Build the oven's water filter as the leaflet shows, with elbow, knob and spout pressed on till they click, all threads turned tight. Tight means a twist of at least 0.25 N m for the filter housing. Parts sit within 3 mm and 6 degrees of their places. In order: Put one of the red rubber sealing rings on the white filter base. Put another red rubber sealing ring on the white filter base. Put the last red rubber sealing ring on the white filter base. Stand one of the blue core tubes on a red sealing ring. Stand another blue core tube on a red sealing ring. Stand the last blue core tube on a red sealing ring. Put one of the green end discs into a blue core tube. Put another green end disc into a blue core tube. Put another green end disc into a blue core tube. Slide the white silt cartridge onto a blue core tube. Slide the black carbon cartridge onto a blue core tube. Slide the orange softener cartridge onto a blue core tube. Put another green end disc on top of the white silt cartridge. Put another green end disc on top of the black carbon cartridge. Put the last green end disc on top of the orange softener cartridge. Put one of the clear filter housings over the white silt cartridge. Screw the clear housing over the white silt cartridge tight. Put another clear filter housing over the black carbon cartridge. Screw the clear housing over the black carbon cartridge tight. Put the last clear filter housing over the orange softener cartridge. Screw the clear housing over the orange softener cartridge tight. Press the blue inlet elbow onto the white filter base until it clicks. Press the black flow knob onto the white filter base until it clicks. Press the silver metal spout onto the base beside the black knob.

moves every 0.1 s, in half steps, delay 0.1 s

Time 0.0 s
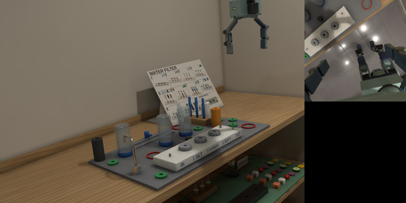C513 R582535556500600500592500540138e637453489

hold
B503502504
B510508514
B520516527
B530523538
B537528548
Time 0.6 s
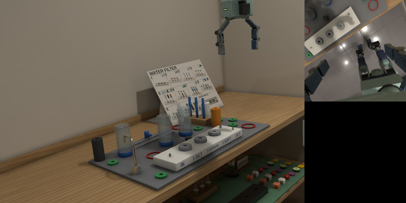C513 R568535556500600500589501546138e628453492

B541533555
B542534557
B542535557
B539531552
B534527546
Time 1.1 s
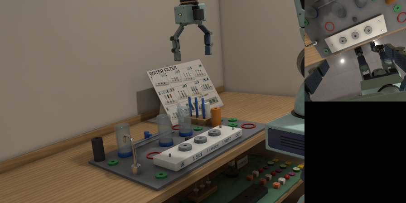C513 R526535549500600500577500564138e597453499

B526520535
B517513523
B507506510
hold
hold
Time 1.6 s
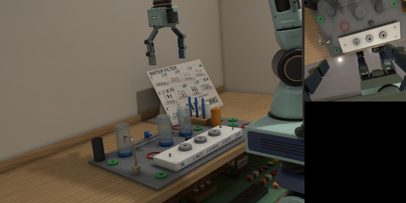C513 R511535544500600500572500570138e586453500

hold
hold
hold
hold
R518494513
R537490530499500499500
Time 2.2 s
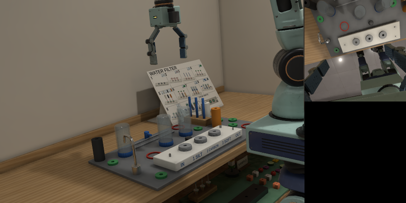C513 R512535544500600500572500570138e587453500

R561482552497500497500
R579478565496500496500
R588474573494500495500
R589474574495500493500
R591474575497500495500
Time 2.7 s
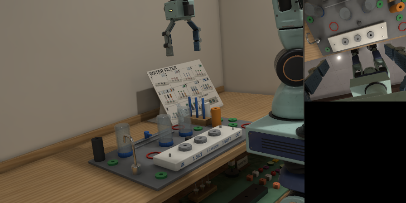C513 R531529560502600496572501570138e592453502

R586474571497500495500
R576478562497500495500
R563482553498500493500
R543488536
R528492522
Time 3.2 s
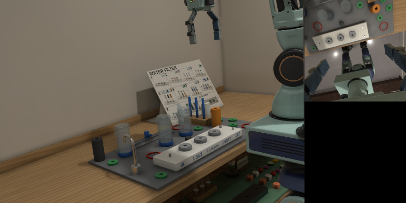C513 R551524577506600493572501570138e590453505

R515496510
hold
hold
hold
R483516493
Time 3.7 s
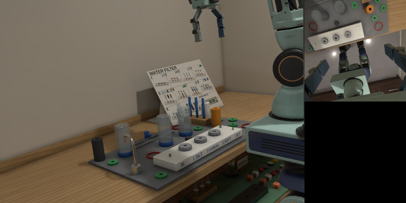C513 R554523579507600493572500570138e589453506

R465532485500502500480
R445550475
R427564467503500503460
R420574464504500504460
R420574461503500505460
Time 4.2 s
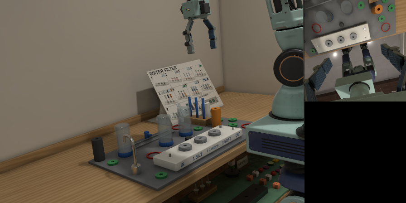C513 R541535573507600494572499569112e585454506

R417576461503500505460
R416576462503500505460
R418578462503500505460
R418580462503500505460e445516499
R424580465504500504472
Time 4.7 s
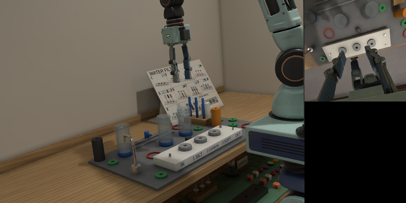C513 R518557563503600497572500569040e573457507

R429586466
R432592469502502504500
R438596474
R446600476502500504500
R456602480
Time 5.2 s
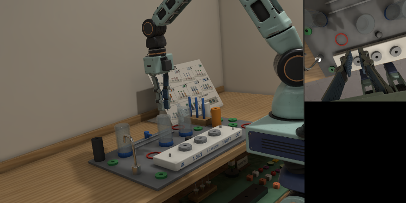C513 R500581554502600499573500568019e554466508

R469594486
R483580493
R491554498
R499534499
R500516500
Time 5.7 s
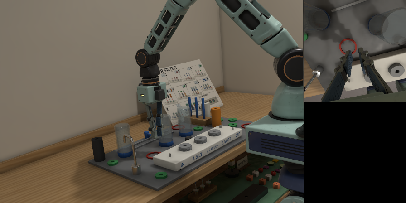C513 R494603551501600499573500568019e544474511

R500504500501500501500
hold
hold
hold
hold
R501500501
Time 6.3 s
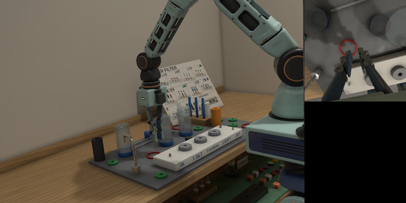C513 R494604551500600500573500568019e544474511

hold
hold
hold
R500518500
R500538503
R500552503
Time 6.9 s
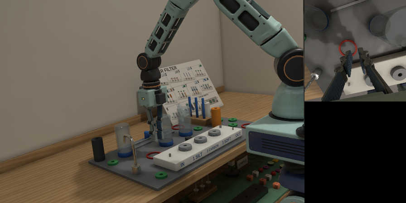C513 R494606551500600500573500569019e542475512

R499554501
R500544500
R501528501
R500512500
R500504500
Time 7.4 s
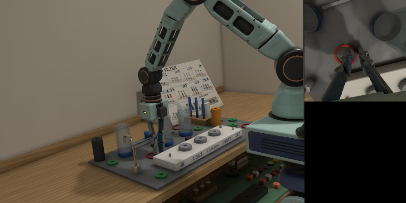C513 R494617552500600500573500568019e537480515

hold
R500500500500500500488
hold
hold
hold
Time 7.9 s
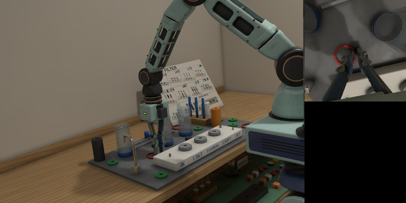C513 R494618552500600500573500568008e537480515

hold
hold
R501476499
R507450498
R525432490e540456474
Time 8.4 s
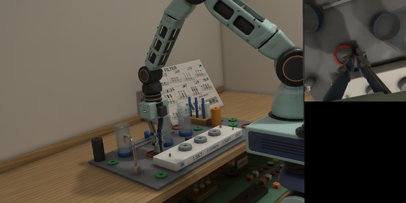C513 R494612552500600500573500568008e540477514

R544430483
R569446470
R590472465
R594490463
R584502465
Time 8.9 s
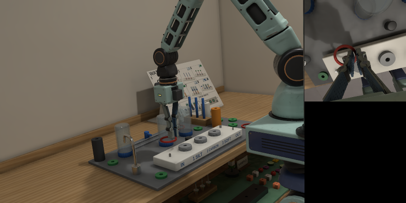C513 R514601544500600500573500568008e557464507

R557512475
R533516487
R512512495
R504504498
hold
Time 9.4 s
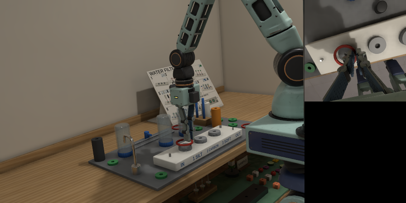C513 R523603540500600500573500568008e561462506

hold
R500510500
R503518500500500500508
hold
hold
hold
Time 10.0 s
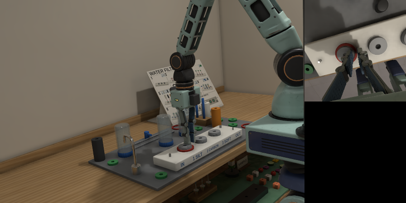C513 R523605540500600500573500568016e559463507

R500502500
hold
hold
R500478503
R499454510
R499438528
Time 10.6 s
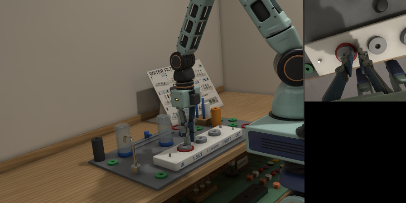C513 R523602541500600500573500569016e563461506

R500434548
R499440574
R499448595
R499458609
R498466616500500500503
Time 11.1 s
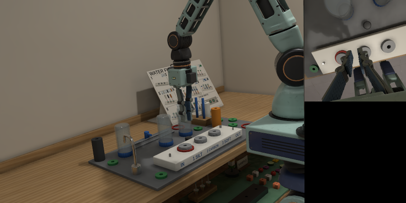C513 R523586559500600500573500569016e567460511

R499474619
R499482619e462532552
R499486622
R499492619
R499500622
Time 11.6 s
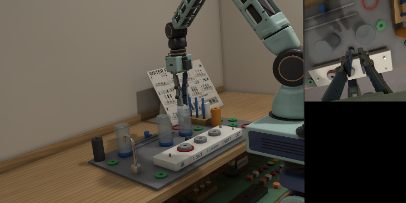C513 R522580592500600499573501569019e558469527

R499510619
R498522611
R500534596
R498548581
R497560564
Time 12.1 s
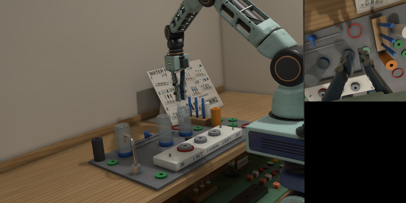C513 R522586621500600499573501569019e552486547

R498570544
R500572527
R499556513
R497536503
R499516501
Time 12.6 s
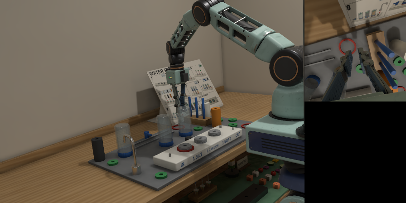C513 R522602630500600499573501569019e550497555

R500506500
hold
hold
R499518499
R497538497
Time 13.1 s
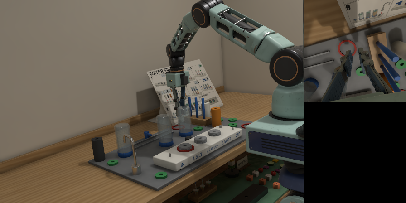C513 R522604630500600500573500569019e550498556

R499552499
R499550501
R500542500
R499528499
R500514500
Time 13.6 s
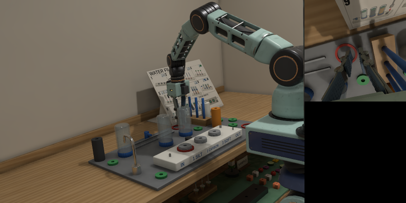C513 R522616630500600500573500569019e548504558

R500504500
hold
R500500500500500500489
R500500500
hold
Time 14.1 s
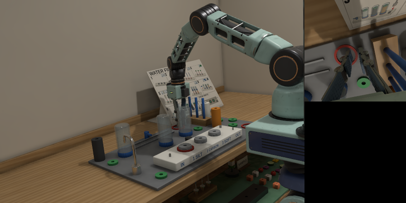C513 R521618630500600500573500569014e548504558

hold
hold
hold
R500476500500500500497
R501448499e499474483
R501418493e503458473
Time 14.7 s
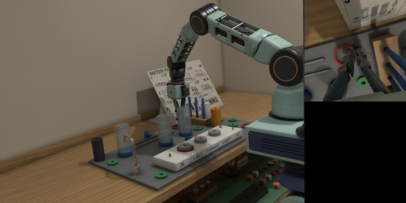C513 R521614630500600500573500569007e548501557

R502400486
R506392476
R509402465
R510418453
R514432443
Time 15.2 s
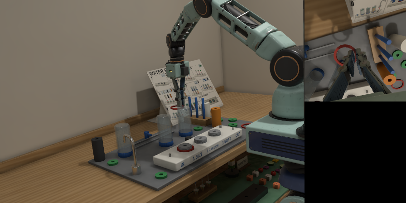C513 R523588624499600501573500569007e553484545

R516446428
R518464420
R521482407
R524498398
R525514391
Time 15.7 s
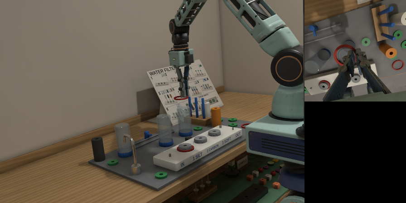C513 R528578602499600500573500569007e561467527

R526526387
R526534387
R525540388
R523550392
R521558404
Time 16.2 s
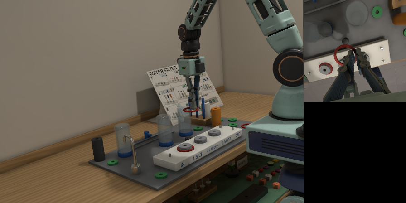C513 R535586571500600501573500569007e571459513

R518566422
R511564448
R507552471
R504534490
R501516499
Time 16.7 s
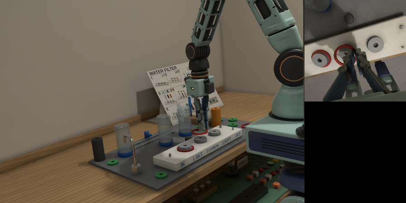C513 R538602556500600500573500569007e567461514

hold
R500500500
R500500500
R500502500
R500510500
R500516500500500500509e482508502
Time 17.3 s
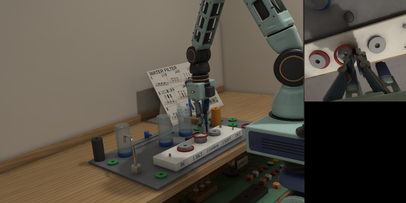C513 R538604555500600500573500569007e565461515

R500512500e486506501
hold
hold
hold
hold
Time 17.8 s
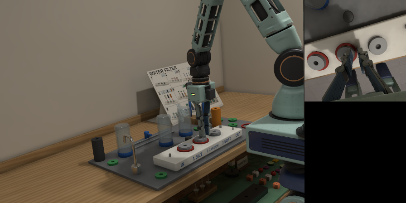C513 R539606556500600500573500569016e564462515

hold
R500484500
R501466501
R512464511
R528472525
R549484547
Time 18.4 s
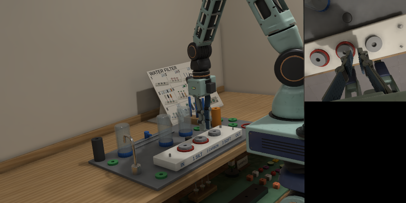C513 R541599558500600500573500569016e569459512

R572492567
R584500577
R587506580501500499503
R588510581
R588512581
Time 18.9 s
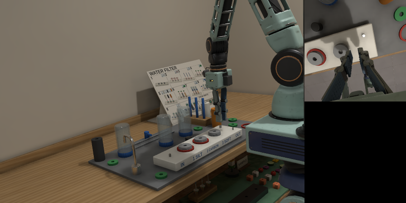C513 R563599578500600500573500569019e574461524

R590512580
R590512580
R585512579
R582512576e513530560
R576510568
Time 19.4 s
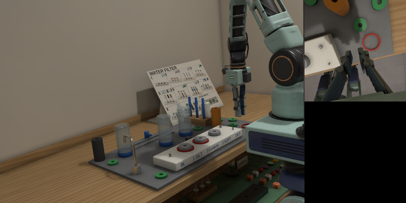C513 R587602600500600500573500569019e579468541

R560508553
R541506539
R526504525
R513502512
R503500503500500500500
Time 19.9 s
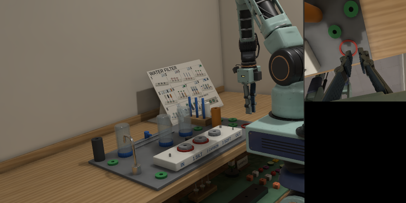C513 R597604609500600500573500569019e582472549

R500500500
hold
R500504500
R499518501
R499536501
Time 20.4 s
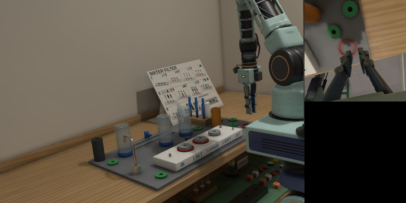C513 R597605609500600500573500569019e582473550

R499550501
R500552500
R500542500
R500528500
R500514500
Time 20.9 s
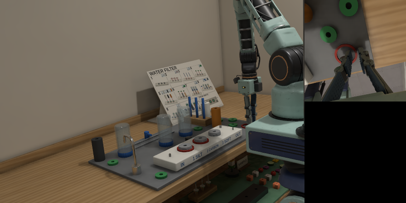C513 R597617609500600500573500569019e582479556

hold
R499500499
R499500499500500500489
hold
hold
